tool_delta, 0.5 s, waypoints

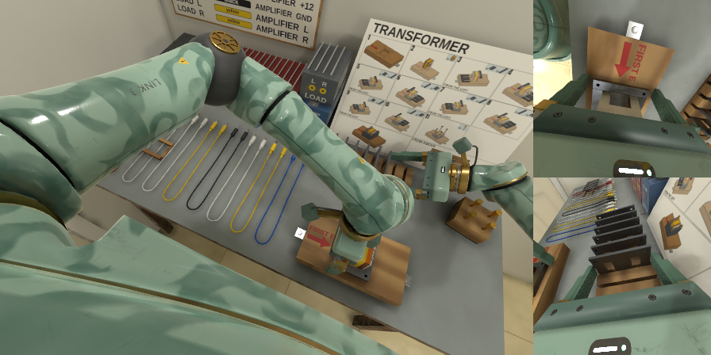R 308 526 326, -82 43 37, 42 0 91, 96. L 156 527 147, 0 100 0, 42 0 91, 110. Base. Head 25 60. Camera 575, 0 86 51, 100 0 0

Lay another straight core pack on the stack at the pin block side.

R532499485500500500489 L537504473 B500500500 E501500
